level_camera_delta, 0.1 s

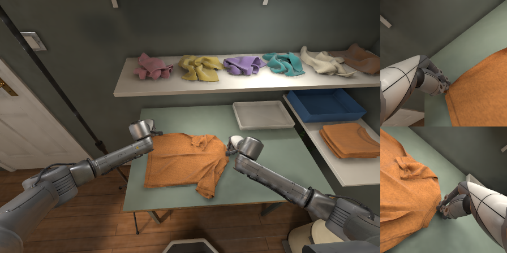R 218 752 459, 0 100 0, -7 0 100, 0, tips 20 58 131, 29 58 137, 5 41 129, -11 51 131. L -213 745 573, -1 100 8, 8 8 -99, 0, tips 18 -46 134, 26 -53 135, 6 -52 136, -11 -52 131. Base. Camera 1574, 0 76 65, 100 0 0

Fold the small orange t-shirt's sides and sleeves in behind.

R498487500t503529481i489471486m500500500r500500500 L500500500t505462477i492524487m499513492r500499500 B500500500
